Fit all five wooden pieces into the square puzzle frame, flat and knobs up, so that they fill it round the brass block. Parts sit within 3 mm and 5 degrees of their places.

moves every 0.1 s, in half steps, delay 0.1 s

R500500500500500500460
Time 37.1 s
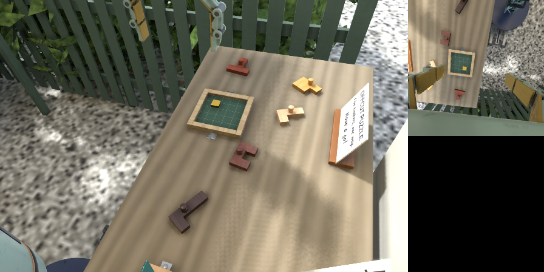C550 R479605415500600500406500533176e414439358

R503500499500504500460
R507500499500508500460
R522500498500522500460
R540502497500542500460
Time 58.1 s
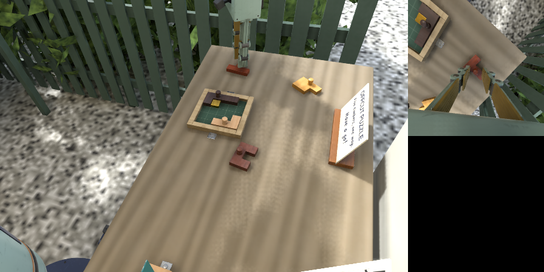C550 R522657471500600500481500598040e454503404

hold
R500502500
hold
hold
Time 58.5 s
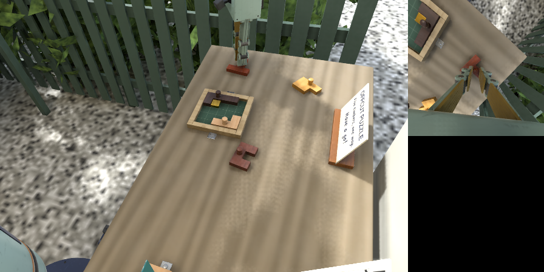C550 R522657471500600500481500598015e454503404

hold
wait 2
R499486497500498500500
R498470495500494500500
R496450482500480500500
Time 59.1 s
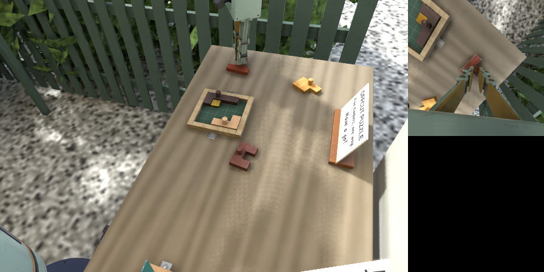C550 R522654471500600500479500598014e453501403

R493442467500464500500
R490448449499446502500
R487460436497432501500
R487480433496428503500
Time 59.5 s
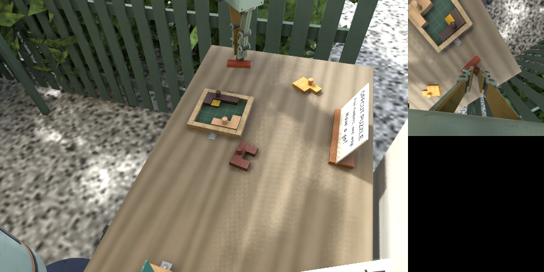C550 R520644463501600501449499586014e450491398

R485492432496426503500
R487500433496426503500
R485500432497428501500
R485500432497426501500
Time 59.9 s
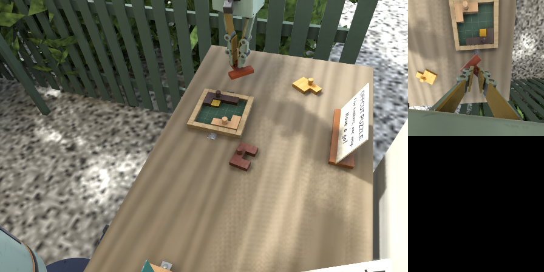C550 R517643448500600501411500546014e449482389

R488500431497426501500
R488500431497428501500
R484498430497434501500
R483498427497444501500
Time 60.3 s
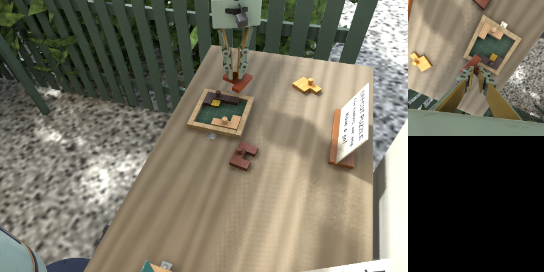C550 R514643431501600501401501487014e448473379

R487506433496464503500
R489512446496482503500
R493524467
R497532485
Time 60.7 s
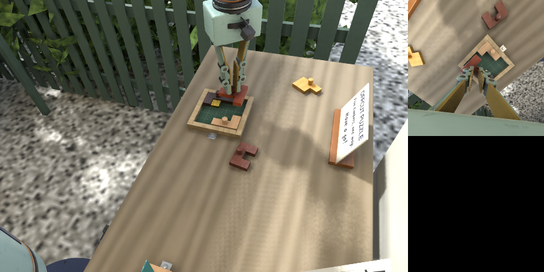C550 R511645419500600501405500469014e449471374

R498532495
R499524497
R500510500
hold
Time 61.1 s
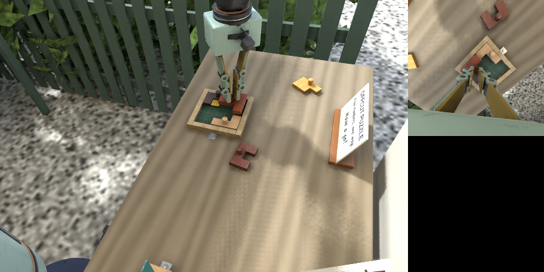C550 R511651419500600500405500469014e451474376

hold
R500500500
R500504500
R502508501
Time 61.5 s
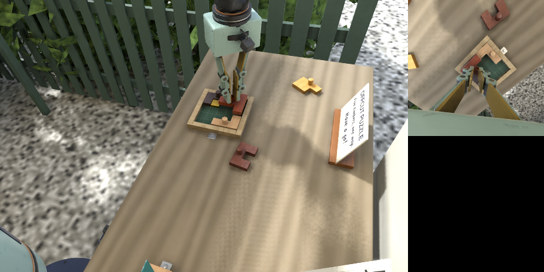C550 R511651419500600500405500469014e452474376

R502510501
R500512500
R500512500501498498500
R500510500
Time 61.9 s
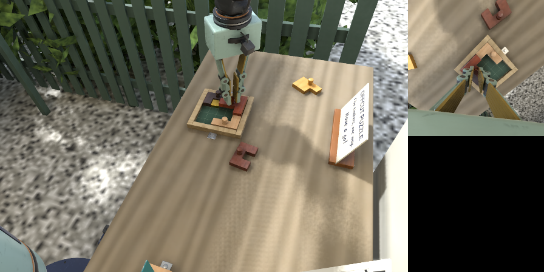C550 R511653419500600500405500469014e453475376

R499508502
R499508502
R500506500
hold
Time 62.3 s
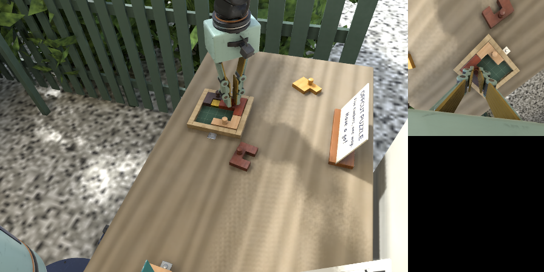C550 R511655419500600500405500468015e453476377

hold
R500502500500500500525
hold
hold
hold
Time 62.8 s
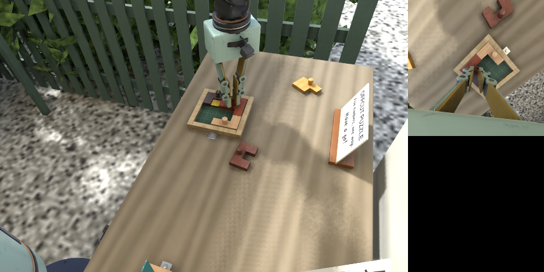C550 R511655419500600500405500468018e453476377

hold
hold
R502498501
R502486501
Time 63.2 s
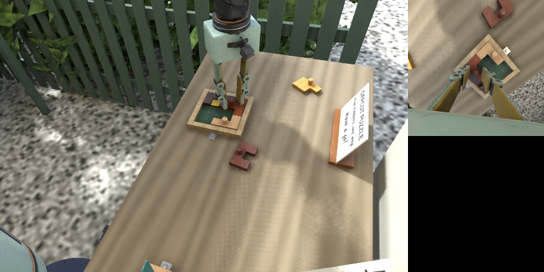C550 R511655419500600500405500468040e453476377

R502474501
R508464502
R521462507
R550474516
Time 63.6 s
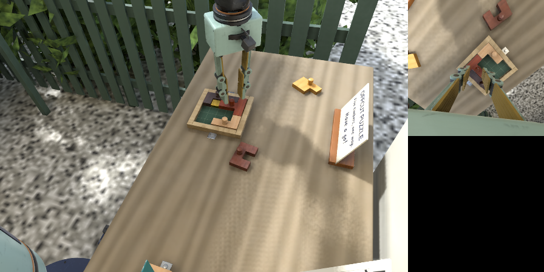C550 R513649419501600500405501468040e452474376

R579488526499498502500
R604500535
R617502540500498500500
R624502541501498498500
